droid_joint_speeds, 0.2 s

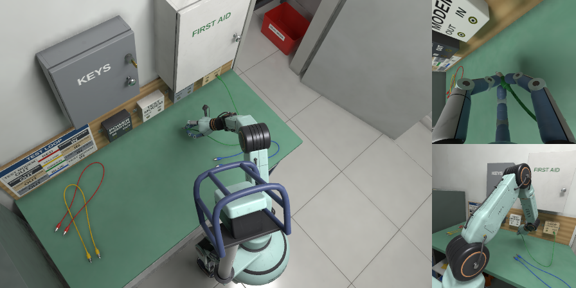R joints 24 26 113 -95 -44 -136, 537 -68 114, 58 46 -67, -49 -47 -74, 11, tips 0 -15 143, 13 2 145, -13 2 145. Torso joints 264. Base. Camera -104 521 1677, 28 -37 -89, -61 -78 13

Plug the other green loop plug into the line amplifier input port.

[0.11, -0.08, -0.04, 0.37, 0.34, 0.23, 1.00, 0.000, 0.000, 0.000, 0.000, 0.000, 0.000, 0.000, 0.000, 0.000, 0.000, 0.000, 0.000, 0.00]
